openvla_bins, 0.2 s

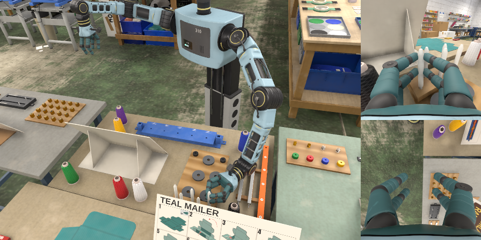R -483 -388 1390, 7 77 64, -29 63 -72, 49, tips 19 -33 131, 19 33 131, -19 33 131, -19 -33 131. L 116 297 988, -76 46 -46, -65 -45 61, 6, tips 19 11 130, 19 -11 131, -19 -11 131, -19 11 131. Base. Camera 968, -7 -77 -64

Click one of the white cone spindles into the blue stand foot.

128 128 128 128 128 128 113 128 128 128 128 128 128 128 128 128 128 128 128 126 112 122 128 128 129 0 128 128 128 128 128 128 128 128 128 128 128 128 128 128 128
